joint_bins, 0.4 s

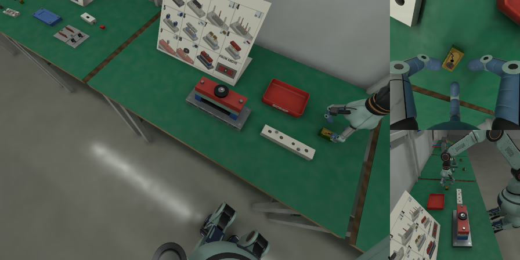R joints -5 32 83 -1 54 -3, 544 48 849, 0 0 -100, 99 15 0, 49, tips 0 -33 133, 28 16 133, -28 16 133. Torso joints 180. Base. Camera 23 250 1406, 30 27 -91, 67 -74 0

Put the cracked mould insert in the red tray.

128 129 129 128 126 128 88 128 128 128 128 128 128 128 128 128 128 128 128 128
